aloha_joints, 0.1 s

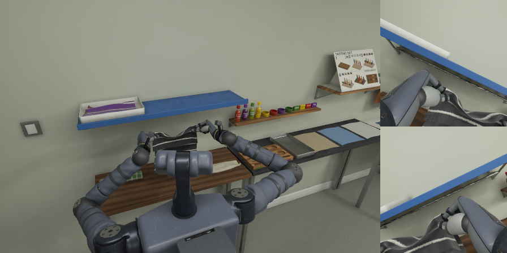R joints 77 78 -59 121 46 -32 113, 578 -250 1235, 56 77 -31, 82 -48 31, 0, tips 15 39 125, 16 52 126, 7 45 63, -10 43 56, -22 42 51. L joints 71 20 -52 118 12 -76 117, 580 -39 1236, 54 -78 -31, -84 -46 -30, 0, tips 15 -40 126, 16 -53 126, 7 -45 63, -10 -43 56, -22 -42 51. Torso joints 665. Base. Camera -455 174 1816, 83 -32 -45, -37 -93 -1
[1.235, 0.354, -0.905, 2.060, 0.213, -1.333, 2.037, 0.00, 0.015, -0.040, 0.126, 0.016, -0.053, 0.126, 0.007, -0.045, 0.063, -0.010, -0.043, 0.056, -0.022, -0.042, 0.051, 1.344, 1.361, -1.025, 2.112, 0.804, -0.557, 1.966, 0.00, 0.015, 0.039, 0.125, 0.016, 0.052, 0.126, 0.007, 0.045, 0.063, -0.010, 0.043, 0.056, -0.022, 0.042, 0.051, 0.665, 0.000, 0.000, 0.000]

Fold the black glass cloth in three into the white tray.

[1.235, 0.354, -0.905, 2.060, 0.213, -1.333, 2.037, 0.00, 0.016, -0.054, 0.122, 0.018, -0.041, 0.122, 0.007, -0.045, 0.063, -0.011, -0.043, 0.056, -0.021, -0.041, 0.051, 1.344, 1.361, -1.025, 2.112, 0.805, -0.557, 1.966, 0.00, 0.016, 0.051, 0.122, 0.018, 0.041, 0.122, 0.007, 0.045, 0.063, -0.010, 0.042, 0.056, -0.021, 0.042, 0.051, 0.665, 0.000, 0.000, -0.001]
